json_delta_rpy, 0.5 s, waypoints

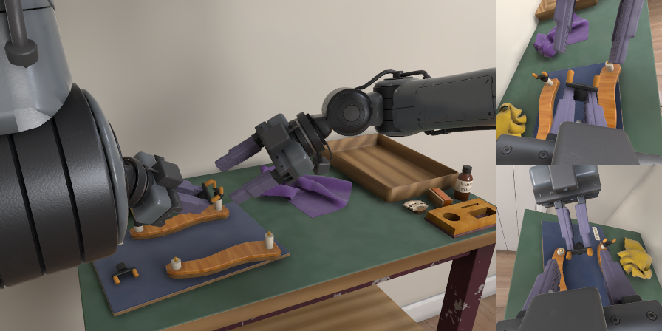R 286 -38 172, 31 79 -52, 87 -1 50, 55. L 305 18 140, 31 -79 -52, -87 0 -50, 16. Base. Camera -294 221 480, 82 -41 -41, -44 -90 0

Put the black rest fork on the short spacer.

{"right": {"position": {"x": 10.1, "y": 27.2, "z": -16.9}, "rotation": {"roll": 0.1, "pitch": 0.0, "yaw": 0.0}}, "left": {"position": {"x": 0.7, "y": -0.3, "z": -0.5}, "rotation": {"roll": 0.4, "pitch": 0.5, "yaw": 0.1}, "grip": 0.10}, "base": {"forward": -0.1, "left": -0.2, "turn_left": 0.0}}
